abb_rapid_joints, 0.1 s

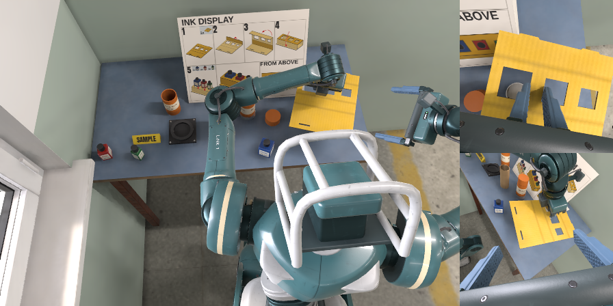R joints 82 55 -27 127 -75 90 -13, 358 -144 319, 44 62 -65, 88 -17 43, 110. L joints 93 14 -75 86 -110 97 65, 538 8 148, 38 -2 -92, -8 -100 -1, 20. Torso joints 247. Base. Camera -170 132 1094, 41 11 -90, 18 -98 -4
T_ROB_R: MoveAbsJ [82.0,54.5,-27.4,127.5,-75.4,89.8,-12.9], vmax, fine, tool0;
T_ROB_R: g_MoveTo 110.0;
T_ROB_L: MoveAbsJ [92.6,13.6,-75.3,86.1,-109.5,96.8,64.5], vmax, fine, tool0;
T_ROB_L: g_MoveTo 19.9;
Set_torso [246.8];
Set_base [0.0,0.0,0.0];

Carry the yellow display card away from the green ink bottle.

T_ROB_R: MoveAbsJ [81.9,54.5,-27.4,127.5,-75.4,89.8,-12.9], vmax, fine, tool0;
T_ROB_L: MoveAbsJ [92.3,4.9,-77.0,76.3,-111.4,93.5,62.5], vmax, fine, tool0;
T_ROB_L: g_MoveTo 9.8;
Set_base [-0.1,0.0,0.0];
